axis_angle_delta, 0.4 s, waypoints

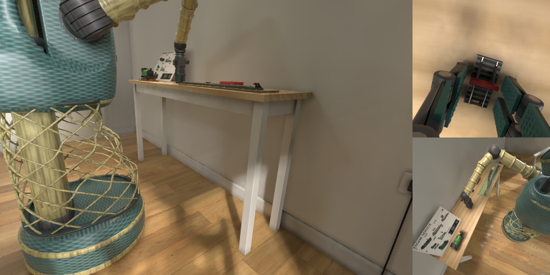R 691 219 828, -1 0 -100, -12 -99 0, 44. Base. Camera -78 -1081 855, 59 75 -29, 79 -61 4

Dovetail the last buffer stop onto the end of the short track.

position: 0.0 0.1 -0.7; rotation: -0.94 -0.22 -0.25 0.5
base: 0.0 0.0 0.0
